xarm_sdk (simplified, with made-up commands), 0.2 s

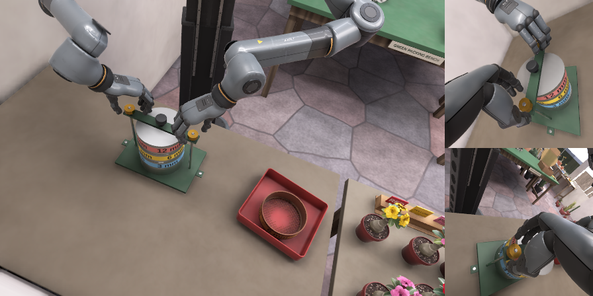R 446 -219 1004, 1 0 -100, -45 90 0, 47, tips 17 15 124, 26 78 125, 6 78 124, -15 78 121. L 520 -42 1017, 0 -1 -100, -28 96 -1, 46, tips 17 -16 124, 26 -78 125, 6 -78 125, -15 -78 121. Base. Camera 1005 -62 1639, -56 13 -82, 2 99 14
right.set_servo_cartesian([445.7, -218.9, 1004.5, -179.8, 0.3, -153.5])
right.set_gripper_position(413)
right.move_thumb(17.2, 15.0, 123.6)
right.move_index(26.4, 78.2, 124.5)
right.move_middle(5.6, 78.2, 124.4)
right.move_ring(-15.4, 78.1, 120.9)
left.set_servo_cartesian([519.7, -41.6, 1016.9, -179.6, -0.3, -163.7])
left.set_gripper_position(405)
left.move_thumb(16.9, -15.5, 123.9)
left.move_index(26.3, -77.5, 124.9)
left.move_middle(5.6, -78.1, 124.8)
left.move_ring(-15.4, -78.1, 121.2)
base.move(0.0, 0.0, 0.0)

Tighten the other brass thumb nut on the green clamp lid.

right.set_servo_cartesian([444.3, -218.7, 1001.2, -180.1, 0.3, -151.1])
right.set_gripper_position(412)
right.move_thumb(17.2, 14.7, 123.6)
right.move_index(26.5, 78.0, 124.5)
right.move_middle(5.6, 78.0, 124.4)
right.move_ring(-15.6, 78.3, 120.9)
left.set_servo_cartesian([519.0, -41.9, 1017.2, -179.6, -0.3, -163.7])
left.set_gripper_position(404)
left.move_thumb(17.1, -15.5, 123.8)
left.move_index(26.5, -78.1, 124.9)
left.move_ring(-14.9, -78.2, 121.1)
base.move(0.1, 0.0, 0.0)
